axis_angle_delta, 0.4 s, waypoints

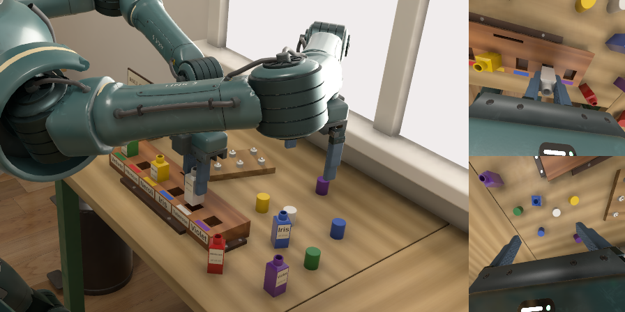R 491 -283 164, 0 0 -100, 16 99 0, 110. L 345 -151 85, 0 0 -100, 1 -100 0, 25. Base. Camera -242 -943 699, 57 66 -49, 79 -61 7

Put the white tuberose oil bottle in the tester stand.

right position: 0.0 0.0 0.0
left position: 0.1 0.1 -0.7; rotation: 0.43 -0.31 0.85 0.1; gripper: 0.0
base: 0.0 0.0 0.0
